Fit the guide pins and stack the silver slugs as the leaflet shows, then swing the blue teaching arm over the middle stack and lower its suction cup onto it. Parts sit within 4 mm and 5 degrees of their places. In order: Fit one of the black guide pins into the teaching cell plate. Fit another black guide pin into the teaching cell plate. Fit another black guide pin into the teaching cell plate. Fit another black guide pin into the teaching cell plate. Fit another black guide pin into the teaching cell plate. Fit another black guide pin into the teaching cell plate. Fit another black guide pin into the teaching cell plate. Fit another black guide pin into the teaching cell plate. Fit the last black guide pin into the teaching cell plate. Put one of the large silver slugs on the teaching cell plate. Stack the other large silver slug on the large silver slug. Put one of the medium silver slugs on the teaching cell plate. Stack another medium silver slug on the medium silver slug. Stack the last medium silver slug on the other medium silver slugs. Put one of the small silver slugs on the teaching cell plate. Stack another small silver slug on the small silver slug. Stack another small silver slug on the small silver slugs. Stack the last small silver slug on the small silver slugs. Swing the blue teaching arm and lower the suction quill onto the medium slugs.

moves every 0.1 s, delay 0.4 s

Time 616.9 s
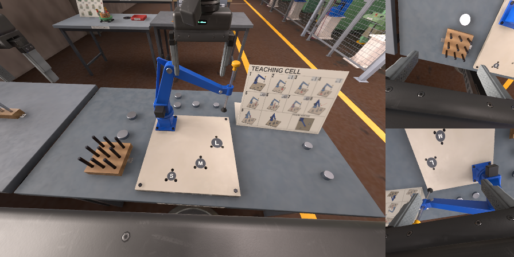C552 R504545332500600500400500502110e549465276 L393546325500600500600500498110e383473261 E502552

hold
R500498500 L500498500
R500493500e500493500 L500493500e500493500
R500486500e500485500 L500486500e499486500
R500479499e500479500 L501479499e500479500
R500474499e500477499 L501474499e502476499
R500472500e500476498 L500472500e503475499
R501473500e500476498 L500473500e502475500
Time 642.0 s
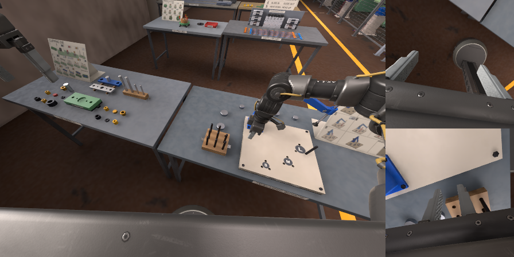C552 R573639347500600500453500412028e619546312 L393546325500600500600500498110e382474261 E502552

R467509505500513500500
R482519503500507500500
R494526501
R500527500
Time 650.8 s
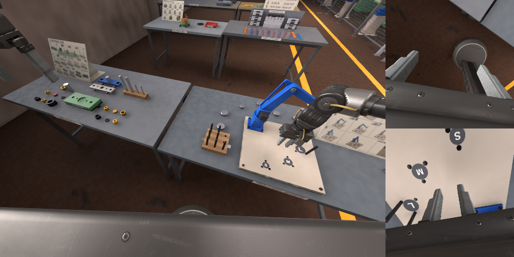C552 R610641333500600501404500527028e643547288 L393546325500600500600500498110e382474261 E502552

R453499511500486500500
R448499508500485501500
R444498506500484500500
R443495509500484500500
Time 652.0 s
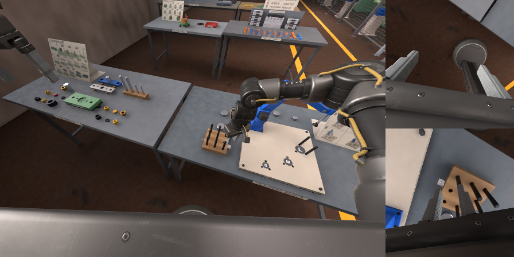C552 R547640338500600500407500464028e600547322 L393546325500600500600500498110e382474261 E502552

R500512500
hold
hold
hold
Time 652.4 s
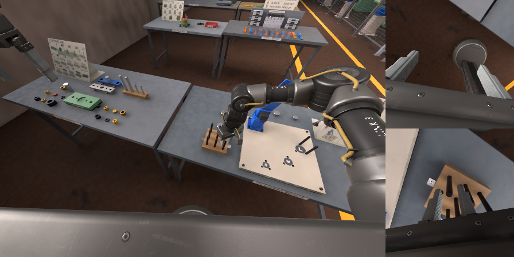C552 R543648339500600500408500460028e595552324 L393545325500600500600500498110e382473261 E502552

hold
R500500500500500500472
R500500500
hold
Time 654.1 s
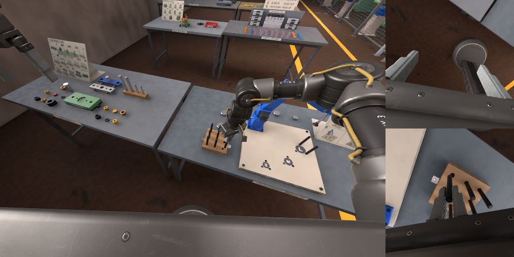C552 R546640339499600500408500460011e598548323 L393546325500600500600500498110e383473261 E502552

R555499498500500499500e539497473
R556497499e536495472
R557498499e534496471
R557499498e532498470
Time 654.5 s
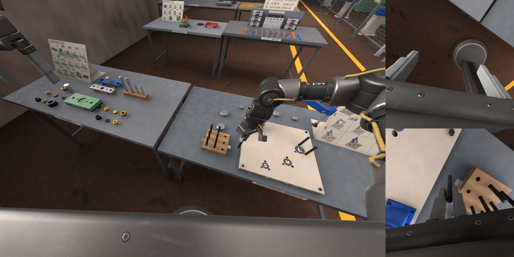C552 R567640339499600500408499460011e614545315 L393546325500600500600500498110e382473261 E502552

R556499499e527499472
R556499499e524499473
R556499499e522498474
R556500499
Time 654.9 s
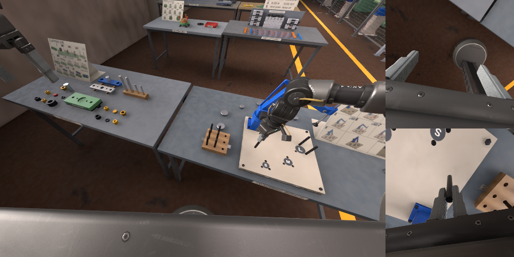C552 R590639339500600500408500460011e629544304 L393546325500600500600500498110e382474261 E502552

R555501499
R556502498
R556502498
R555502499
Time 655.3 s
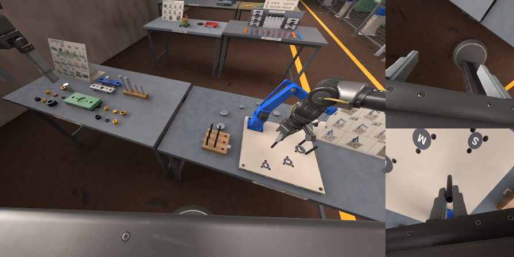C552 R613639339500600500408500460011e639544292 L393546325500600500600500498110e382474261 E502552

R546502499
R535502500e502499497
R522501500
hold
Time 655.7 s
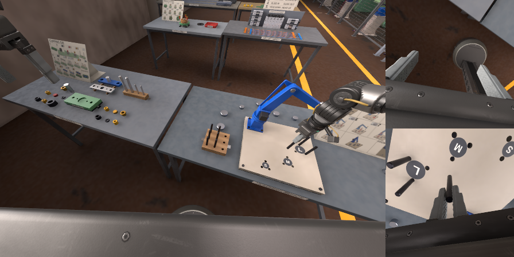C552 R635640338500600500408500460011e645545284 L393546325500600500600500498110e382474261 E502552

hold
hold
hold
hold
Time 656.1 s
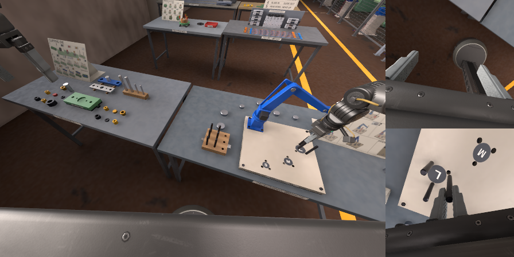C552 R648640338500600500408500460011e646544283 L393545325500600500600500498110e383473261 E502552

R501507499
R502513497
R501516497
R501513499
R500513500
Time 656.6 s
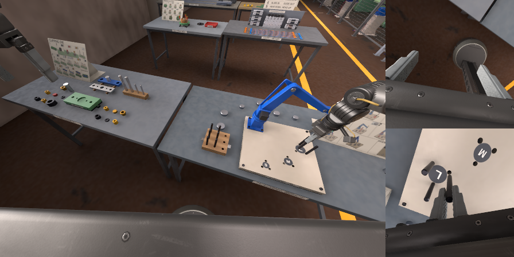C552 R648640338500600500408500460011e646544283 L393545325500600500600500498110e383473261 E502552

R500512500
R500513500
R500512500
R500508499
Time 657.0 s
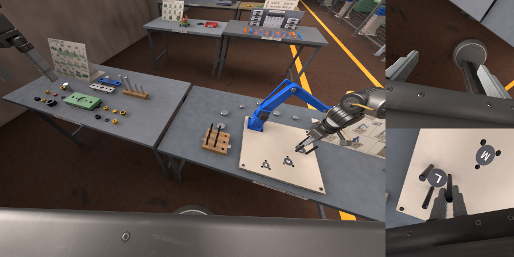C552 R649645338500600500408500460011e646547283 L393545325500600500600500498110e383473261 E502552

hold
hold
hold
hold
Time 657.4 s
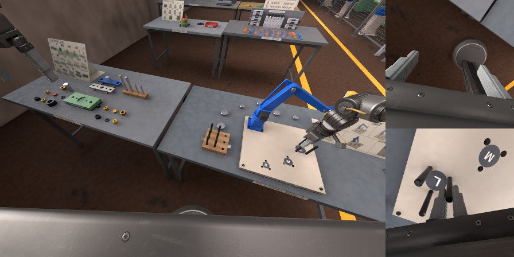C552 R649651338500600500408500460011e645550285 L393545325500600500600500498110e383473261 E502552

R500500500500500500517
hold
R500499500
hold
hold
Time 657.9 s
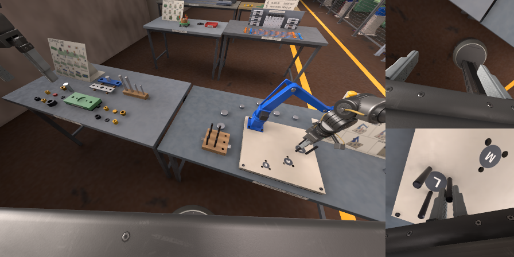C552 R649651338500600500408500460011e645551284 L393545325500600500600500498110e383473261 E502552

hold
R500488500
R499477500
R494472501
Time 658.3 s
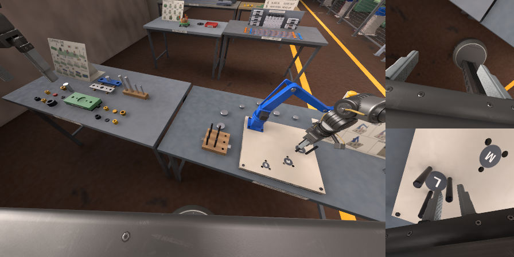C552 R649651338500600500408500460028e645551285 L393545325500600500600500498110e383473261 E502552

R485476502
R469483505e496490505
R455491507e493492511
R445498509e488497518
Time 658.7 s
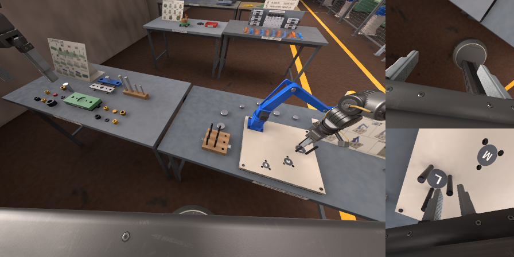C552 R649646337500600500408500460028e646548283 L393545325500600500600500498110e383473261 E502552

R443501509e486498521
R442501509
R442500509
R442499509
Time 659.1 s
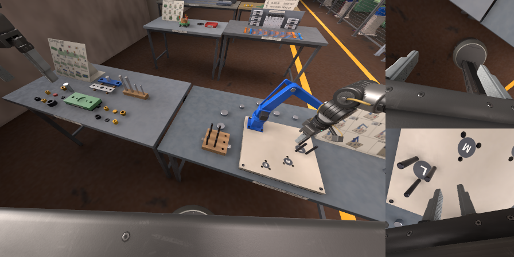C552 R635640340500600500408501460028e645545285 L393546325500600500600500498110e383473261 E502552

R441499509
R441499509e470499530
R442499509
R442498509
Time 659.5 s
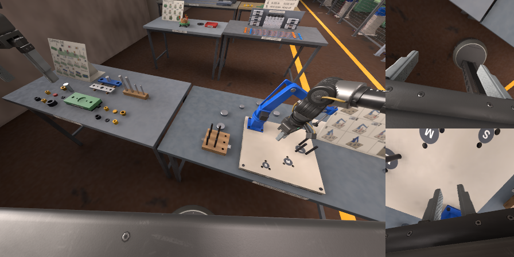C552 R611640343501600500408501460028e638544294 L393546325500600500600500498110e382473261 E502552

R442499509
R442499509
R442499509e458501526
R442499509e456498525
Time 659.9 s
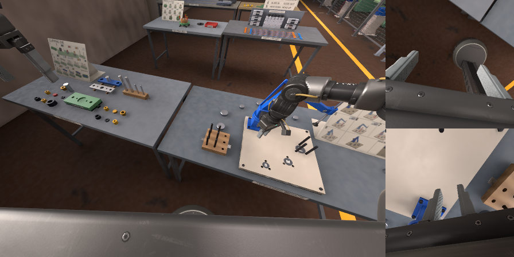C552 R588640347500600500408501460028e627544306 L393546325500600500600500498110e383473261 E502552

R442498509
R443498509
R446500508e453498517
R456504507e458495513
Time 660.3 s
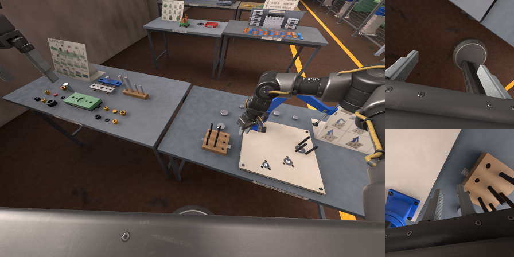C552 R564639350500600500408500460028e611546317 L393546325500600500600500498110e382473261 E502552

R467509505e467500509
R483518503
R494525501
R501526500
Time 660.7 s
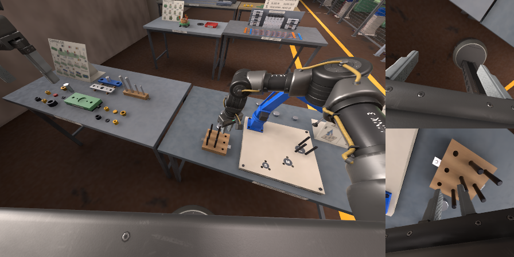C552 R542640353500600500408500460028e592547325 L393547325500600500600500498110e382474261 E502552

R501522500
R500513500
hold
hold
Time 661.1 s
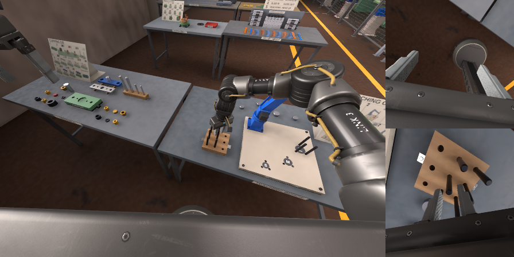C552 R535648355500600500408500460028e582549327 L393546325500600500600500498110e382474261 E502552

hold
hold
R501500500500500500472
hold
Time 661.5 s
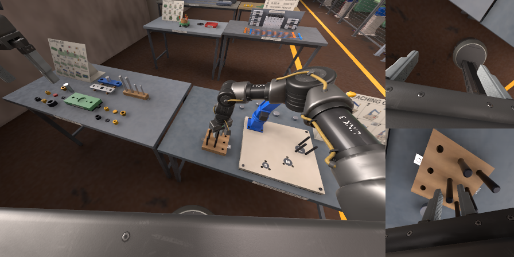C552 R535652355500600500408500460028e581554327 L393546325500600500600500498110e382474261 E502552

hold
hold
hold
hold
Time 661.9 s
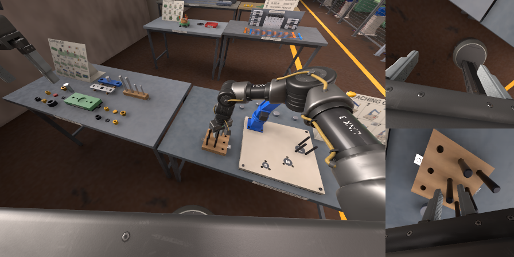C552 R535652355500600500408500460028e581554327 L393546325500600500600500498110e382474261 E502552

R500493500
R500482500
R501473500
R503471498
R513477494e517481497
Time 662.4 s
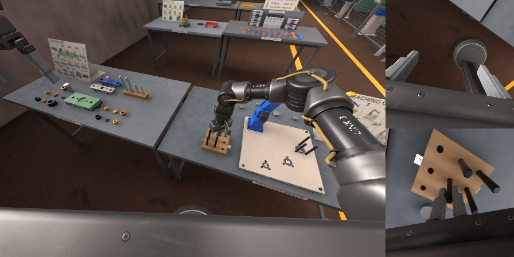C552 R535652355500600500408500460011e581554327 L393546325500600500600500498110e382474261 E502552

R528485489e529485492
R543493484e542491488 Le502502499
R551497480e549494483
R554497480
